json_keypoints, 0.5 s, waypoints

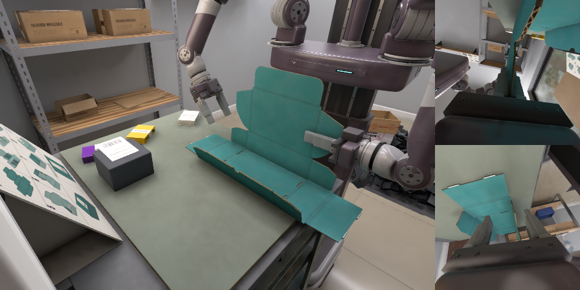R 371 -224 103, -4 59 -81, -100 3 7, 68. L 361 98 147, -7 -99 -8, 100 -7 -1, 7. Base. Camera 925 315 449, -61 -60 -51, -70 71 1
{"right": {"points": [376.7, -294.9, 200.4, 415.0, -225.5, 100.2, 327.7, -223.2, 106.7]}, "left": {"points": [369.6, 217.7, 156.7, 374.2, 97.5, 147.2, 347.7, 99.4, 147.4]}, "base": [0.0, 0.0, 0.000]}

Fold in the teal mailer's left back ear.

{"right": {"points": [402.9, -233.0, 160.5, 441.1, -165.9, 58.7, 353.8, -163.8, 65.0]}, "left": {"points": [370.7, 217.5, 151.8, 372.1, 97.4, 143.1, 352.2, 98.9, 143.1]}, "base": [0.0, 0.1, 0.000]}
